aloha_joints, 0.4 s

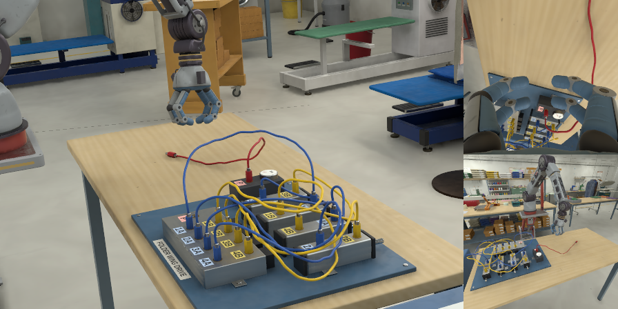R joints -17 43 106 -15 40 14, 678 113 151, -8 -20 -98, 96 26 -13, 32, tips 18 -24 131, 18 24 131, -18 24 130, -18 -25 130. Torso joints 567. Base. Camera 151 -1615 661, 32 89 -31, 93 -36 -7
[-0.304, 0.756, 1.850, -0.267, 0.694, 0.246, 0.25, 0.018, -0.024, 0.131, 0.018, 0.024, 0.131, -0.018, 0.024, 0.130, -0.018, -0.025, 0.130, 0.567, 0.000, 0.000, 0.000]

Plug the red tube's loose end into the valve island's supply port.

[-0.290, 0.858, 1.647, 0.399, 0.905, -0.369, 0.25, 0.018, -0.024, 0.131, 0.018, 0.024, 0.131, -0.018, 0.025, 0.131, -0.018, -0.024, 0.130, 0.567, 0.000, 0.000, 0.000]
